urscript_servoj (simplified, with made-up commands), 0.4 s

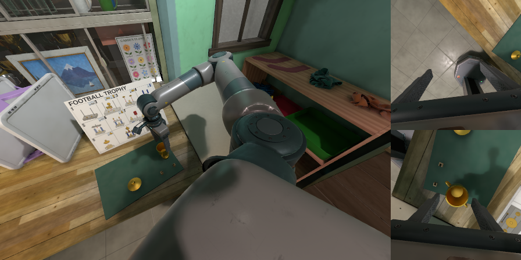R joints 82 57 -100 127 -103 80 -11, 463 -281 139, -1 -1 -100, 99 -14 -1, 85. L joints 108 72 -83 131 -70 104 -96, 411 367 395, 0 0 -100, 37 -93 0, 128. Torso joints 851. Base. Head -55 50. Camera 100 -62 713, 37 -53 -76, -82 -57 0
right: servoj([1.4322, 1.0022, -1.7386, 2.2180, -1.8024, 1.3965, -0.1898])
right: rq_move(86)
left: servoj([1.8850, 1.2521, -1.4510, 2.2799, -1.2169, 1.8174, -1.6817])
left: rq_move(0)
set_torso([0.851])
set_base([0.000, 0.000, 0.0000])
set_head([-0.9617, 0.8672])

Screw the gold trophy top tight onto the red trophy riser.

right: servoj([1.4254, 0.9916, -1.7408, 2.2110, -1.8137, 1.3867, -0.2014])
left: servoj([1.8841, 1.2524, -1.4513, 2.2790, -1.2173, 1.8168, -1.6828])
set_base([0.000, 0.000, 0.0004])
